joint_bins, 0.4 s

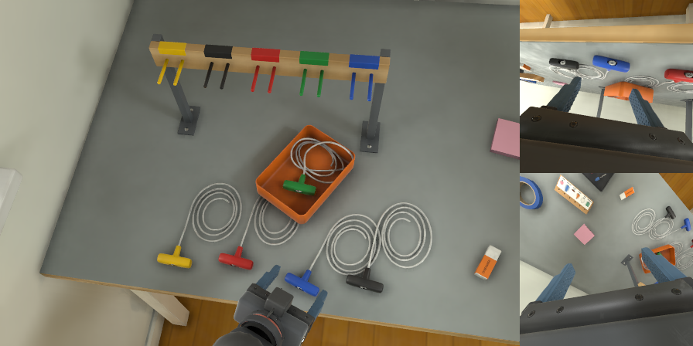R joints 150 62 -125 115 -59 98 -133, 595 -370 376, 0 0 -100, 0 100 0, 110. L joints 85 53 -93 125 81 -34 3, 672 32 62, 26 -75 -62, 95 32 0, 80. Torso joints 564. Camera 483 170 958, 39 -23 -89, -65 -75 -9

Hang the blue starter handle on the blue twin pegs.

128 128 128 128 128 128 128 255 127 127 128 127 127 129 128 185 128
